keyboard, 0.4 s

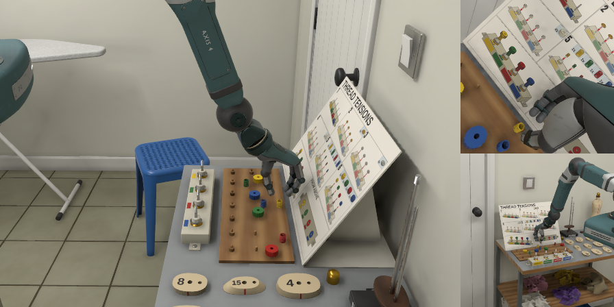R 117 555 875, 0 100 0, 98 0 20, 24, tips 15 27 124, 21 66 125, 4 67 125. Camera 615, 0 46 89, 100 0 0

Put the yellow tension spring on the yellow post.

> d1 f1
